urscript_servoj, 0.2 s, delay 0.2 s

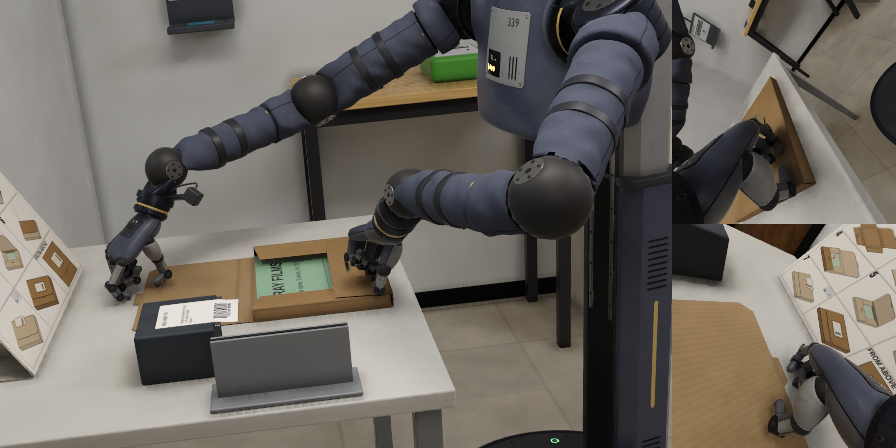R joints 59 21 -59 43 62 -48 -9, 715 -207 -1, -6 -3 -100, 91 40 -7, 28, tips 16 17 106, 16 76 107, 6 43 74, -10 40 66, -21 39 59. L joints 58 40 -97 118 48 -38 -17, 373 7 18, 31 -6 -95, 16 99 -1, 8, tips 16 -30 103, 18 -63 104, 7 -43 72, -10 -40 65, -22 -39 58. Torso joints 697. Camera 812 1284 616, -27 -90 -34, -94 32 -9
servoj([1.0214, 0.3651, -1.0267, 0.7471, 1.0823, -0.8332, -0.1654]) # right
rq_move(182) # right
set_thumb([0.016, 0.017, 0.106]) # right
set_index([0.016, 0.076, 0.107]) # right
set_middle([0.006, 0.043, 0.074]) # right
set_ring([-0.010, 0.040, 0.066]) # right
set_little([-0.021, 0.039, 0.059]) # right
servoj([1.0148, 0.6895, -1.6843, 2.0667, 0.8354, -0.6696, -0.3046]) # left
rq_move(233) # left
set_thumb([0.016, -0.030, 0.103]) # left
set_index([0.018, -0.063, 0.104]) # left
set_middle([0.007, -0.043, 0.072]) # left
set_ring([-0.010, -0.040, 0.065]) # left
set_little([-0.022, -0.039, 0.058]) # left
set_torso([0.697])

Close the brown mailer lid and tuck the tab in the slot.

servoj([0.9984, 0.3887, -1.0328, 0.8103, 1.0568, -0.8372, -0.1174]) # right
rq_move(183) # right
set_thumb([0.017, 0.017, 0.106]) # right
servoj([0.9998, 0.6827, -1.6979, 2.0350, 0.8268, -0.6613, -0.3144]) # left
rq_move(221) # left
set_thumb([0.017, -0.027, 0.106]) # left
set_index([0.017, -0.067, 0.108]) # left
set_little([-0.021, -0.039, 0.057]) # left
set_torso([0.696])
